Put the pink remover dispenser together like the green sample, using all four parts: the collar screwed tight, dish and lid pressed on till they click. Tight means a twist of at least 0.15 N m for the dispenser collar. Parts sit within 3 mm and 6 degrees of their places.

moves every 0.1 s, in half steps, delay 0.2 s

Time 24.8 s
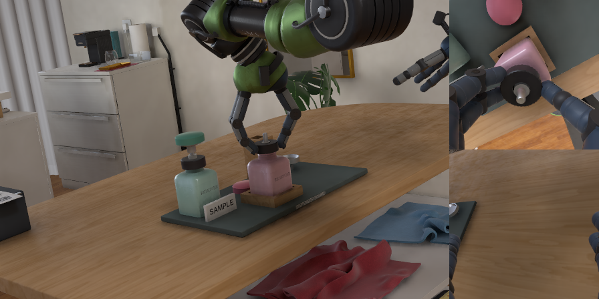C513 R587568629422555531550524583126t500425646i512574647m488574647e643520542 L508573558497600500599503515033t500524645i512474646m488474647e540516483

L500500498500420500500t500503500i500497500m500497500
L498498498500394498500t500502500
L498498498500376498500m500499500
L498496498502370498500t500502500i500501500
L498496498504368498500m500501500
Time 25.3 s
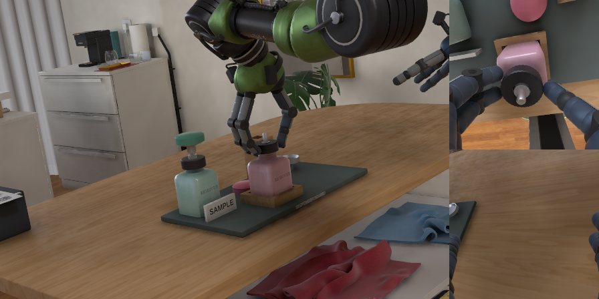C513 R587568629422555531550524583126t500425646i512574647m488574647e643520542 L508573558498600498575503566040t500528645i512471646m488471647e544519476

L498496498504368500500i500501500
L498498498504368500500
L500496500506374502500
L500496500506410502500
L502496500504450502500i500499500
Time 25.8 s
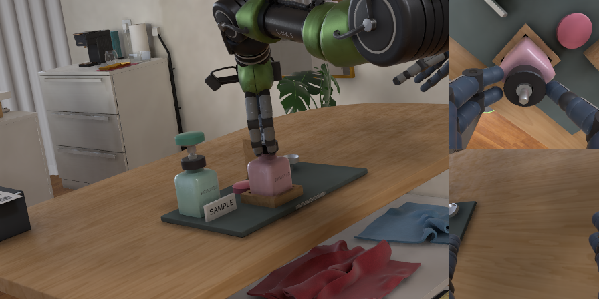C513 R587568629422555531550524583126t500425646i512574647m488574647e643520542 L507573558501600498491502600041t500530645i512472646m488471647e551521466

L500498500
hold
hold
hold
L502498498500506500500t500495500i500505500m500506500
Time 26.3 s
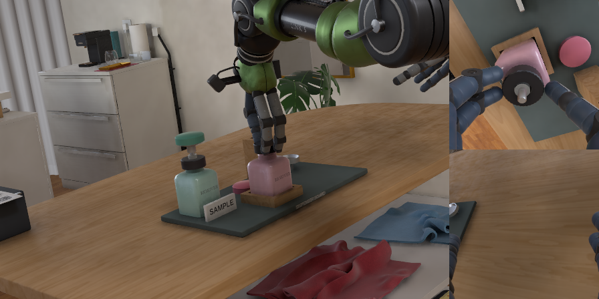C513 R587568629422555531550524583126t500425646i512574647m488574647e643520542 L507573558500600500469500595041t500530645i512471646m488471647e553521465

L502498498500514500500
L502498498500532500500t500495500m500506500
L500500498500550500500t500499500i500501500m500501500
L500500496500580500500t500495498i500503499m500504498
L500500498500604500500t500491497i500506499m500506498
L500500498502622498500t500488496i500508498m500508497
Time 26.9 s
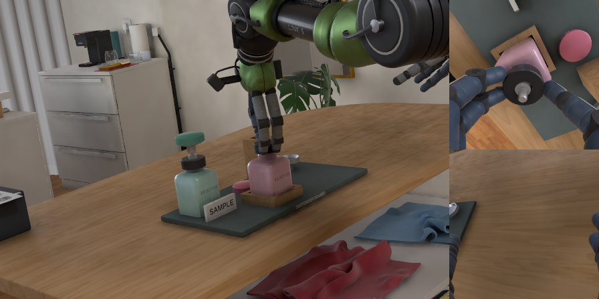C513 R587568629422555531550524583126t500425646i512574647m488574647e643520542 L508573558500600499489501599035t500527646i512474647m488476647e551521466

L502500498502628498500t500489497m500508498
L502498498502632498500
L500498498502632498500m500508498
L500498498500632498500
L500498498500624498500
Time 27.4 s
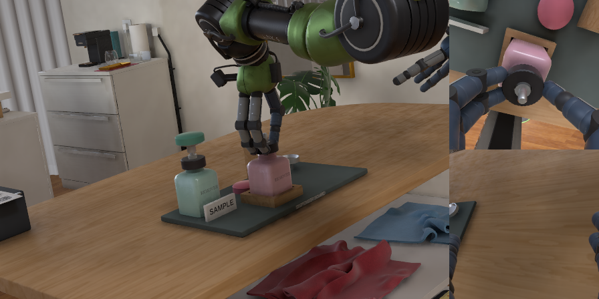C513 R587568629422555531550524583126t500425646i512574647m488574647e643520542 L508573558499600499568501573032t500525645i512475646m488476646e544519475

L502498498500590498500
hold
hold
hold
hold
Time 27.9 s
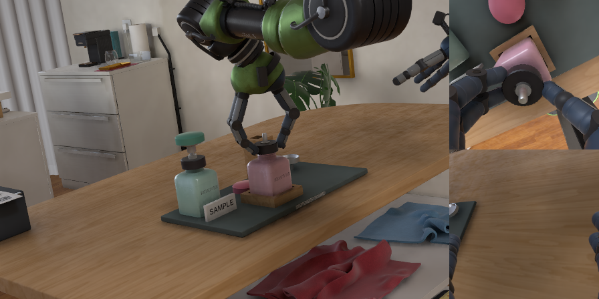C513 R587568629422555531550524583126t500425646i512574647m488574647e643520542 L508573558500600500599500516032t500525645i512475646m488476646e539516483

hold
L502498498500498500500t500495499i500504499m500504499
L500498498500492500500t500500499i500501500m500501500
L500498498500474498500t500501500i500498500m500499500
L500498498500452500500t500503500i500497500m500497500
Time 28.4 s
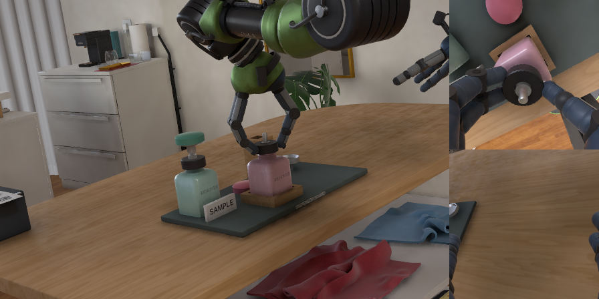C513 R587568629422555531550524583126t500425646i512574647m488574647e643520542 L508573558500600500599500515033t500526645i512475646m488476646e539516483

L500498498500420500500
L500498498500394500500
L500498498502378500500
L500498498502370500500m500499500
L500498498502368500500m500499500
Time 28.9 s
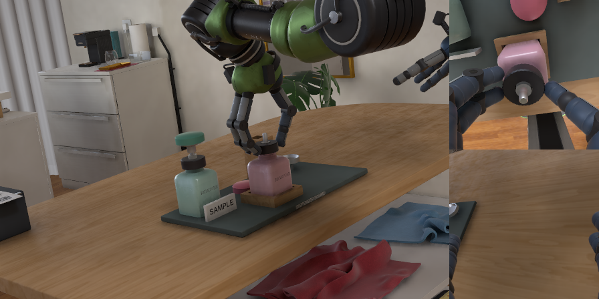C513 R587568629422555531550524583126t500425646i512574647m488574647e643520542 L508573558500600499581501559039t500529645i512472646m488473647e542518478

L500498500502366502500
L500498500502366502500
L500498500504374502500
L500498502504410502500
L500498500
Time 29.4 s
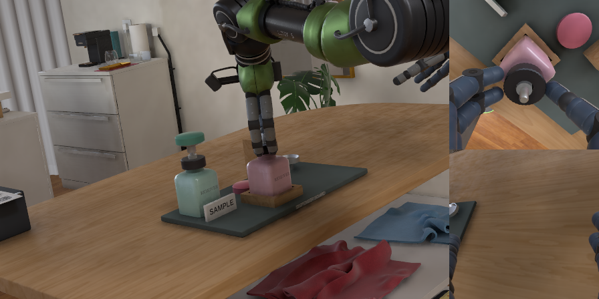C513 R588568629422555531550524583126t500425646i512574647m488574647e643520542 L508573558501600498499502600040t500529645i512472646m488472647e550520467

L500498500502482502500
hold
hold
Lt500501500i500499500
L500498498500504500500t500496500i500504500m500505500
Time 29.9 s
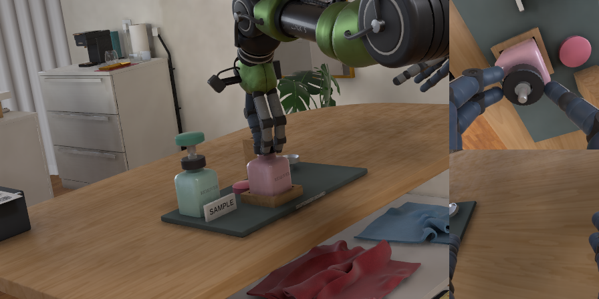C513 R587568629422555531550524583126t500425646i512574647m488574647e643520542 L508573558500600500469500595040t500529645i512472646m488472647e553521464

L500498498500508500500
L500498498500522500500i500505500m500505500
L500500498500538500500t500501500i500499500m500501500
L500500496500564500500t500497499i500503499m500503499
L502500496500592500500t500492498i500506498m500505498
L502500498500614498500t500490497i500507498m500506498
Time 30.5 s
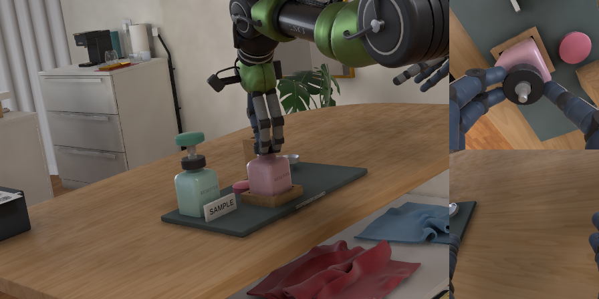C513 R587568629422555531550524583126t500425646i512574647m488574647e643520542 L508573558500600499483500599036t500528645i512474647m488476647e552521465

L502498498502626498500t500493498i500504499m500504499
L500498500502632498500t500493498i500505499m500505499
L500498498502632498500t500492499i500506499m500506499
L500498498502632498500t500491498i500507499m500507498
L502498498500632498500
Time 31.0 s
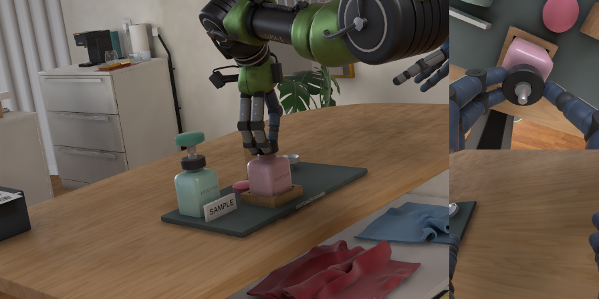C513 R587568629422555531550524583126t500425646i512574647m488574647e643520542 L508573558499600499561501579033t500526644i512475646m488476646e545519474

L502498498500610498500t500490497i500508498m500508498
L502498498500568498500
L502498498500532498500
hold
hold
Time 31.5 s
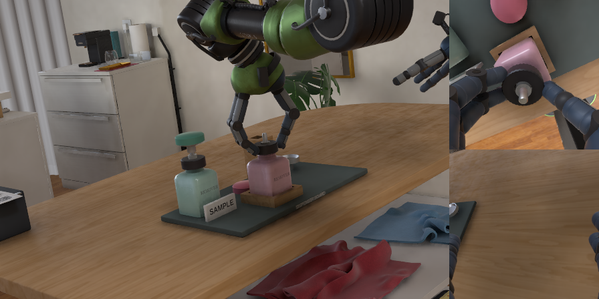C513 R587568629422555531550524583126t500425646i512574647m488574647e643520542 L508573558500600500599500516032t500525645i512475646m488477646e539516483

hold
L502498498500496500500t500493499i500506499m500506499
L502498498500490500500t500498500i500502500m500502500
L502498498500474500500t500501500i500499500m500499500
L500498498500452500500t500502500i500498500m500498500
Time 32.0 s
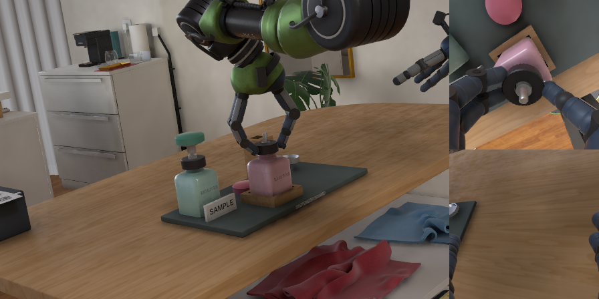C513 R587568629422555531550524583126t500425646i512574647m488574647e643520542 L508573558500600500599500515032t500526645i512475646m488476646e539516483

L500498498500420500500t500502500i500498500m500498500
L500498498500394500500
L500498498502378500500
L498498498502370500500
L500498498502368500500
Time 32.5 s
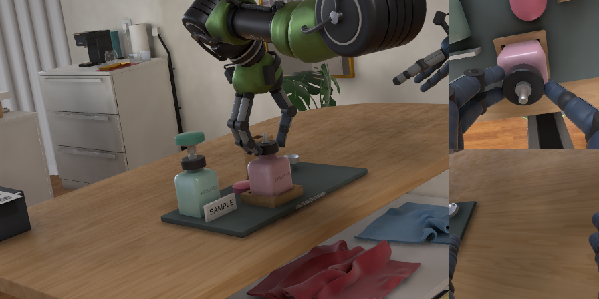C513 R587568629422555531550524583126t500425646i512574647m488574647e643520542 L508573558500600499575501566038t500528645i512473647m488474647e544519476

L500498500502366500500
L500498500502368502500
L498498500504374502500t500500499
L498498500504410502500
L500498500504450502500
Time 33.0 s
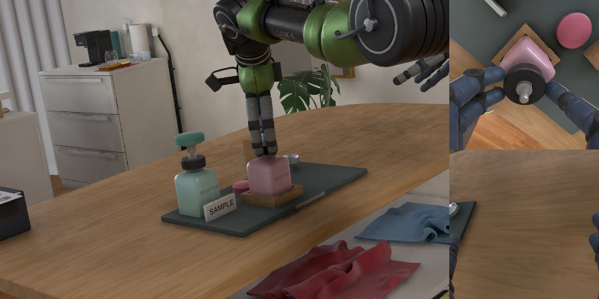C513 R588568629422555531550524583126t500425646i512574647m488574647e643520542 L508573558501600498491502600038t500529645i512473647m488474647e551521466

hold
Li500499500m500498500
Lt500501501
hold
L502500498500504500500t500497501i500505500m500505500
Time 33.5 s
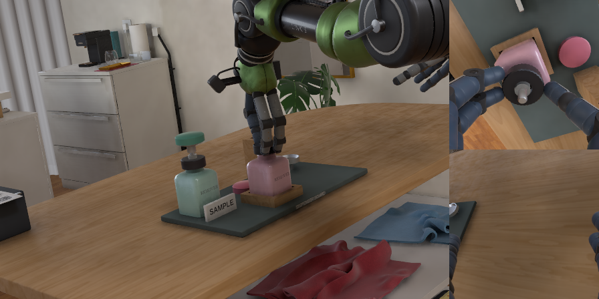C513 R587568629422555531550524583126t500425646i512574647m488574647e643520542 L507573558500600500469500595040t500529645i512472647m488472647e553521464

L502500498500510500500i500505500
L500500498500522500500t500496500i500505500m500505500
L500498498500538500500t500501500i500499500m500505500
L500500496500564500500t500497499i500502499m500502499
L502500496500592498500t500492498i500506498m500505498
L500498498500614498500t500491497
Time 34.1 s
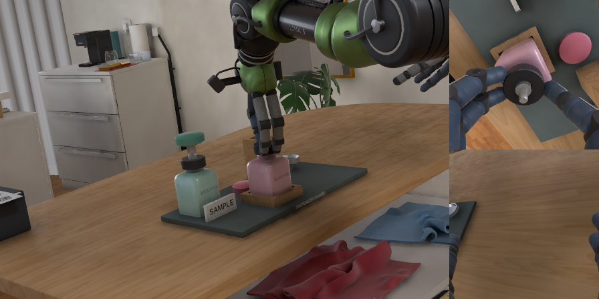C513 R587568629422555531550524583126t500425646i512574647m488574647e643520542 L508573558500600500483500599035t500528646i512474647m488477647e552521465

L500498498500626498500t500491498i500506499
L500498500502632498500t500491498i500507499m500505499
L502498498502632498500t500490497i500508498m500507498
L502498498502632498500
L502498498500632498500
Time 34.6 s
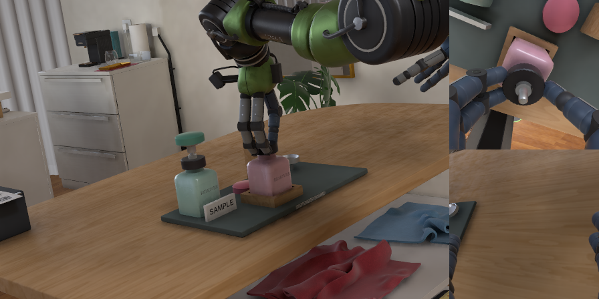C513 R587568629422555531550524583126t500425646i512574647m488574647e643520542 L508573558500600499561501579032t500526645i512475646m488477646e545519474

L502498498500610498500
L502496498500570498500
hold
hold
hold
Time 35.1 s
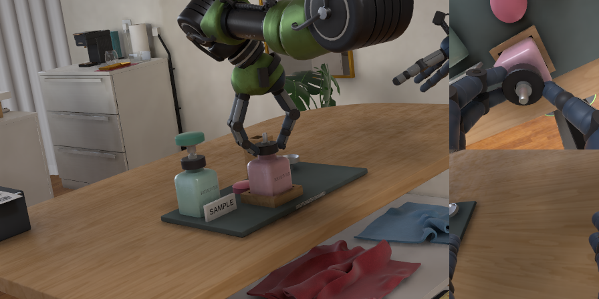C513 R587568629422555531550524583126t500425646i512574647m488574647e643520542 L508573558500600500598500518032t500525645i512475646m488477646e539516483

hold
hold
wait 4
L500496500500496500500t500495499i500504499m500504499
L500498500500490500500t500499500i500501500m500501500
L500498500500474500500t500502500i500499500m500499500
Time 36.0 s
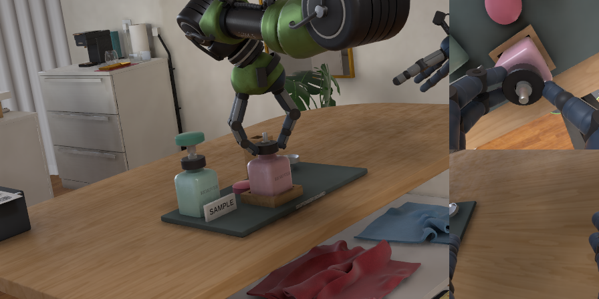C513 R587568629422555531550524583126t500425646i512574647m488574647e643520542 L508573558500600500599500514032t500525645i512475646m488477646e539516483

L500498498500452500500t500503500i500497500m500497500
L500498498500422500500
L500498498502394500500
L500498498502378500500
L500498498502370500500t500499500
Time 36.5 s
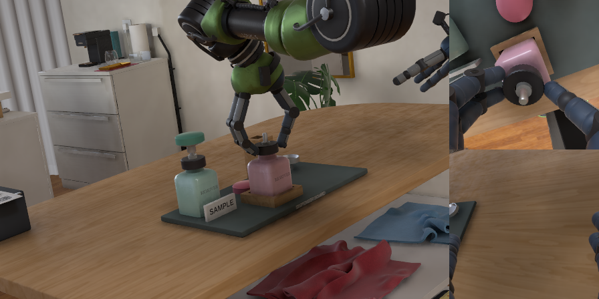C513 R587568629422555531550524583126t500425646i512574647m488574647e643520542 L508573558499600499590501544038t500529645i512472647m488474646e542518478

L500498498502368500500m500498500
L500498498502366500500t500500501
L500498500502366502500t500501500
L500498500504374502500
L500498502504410502500
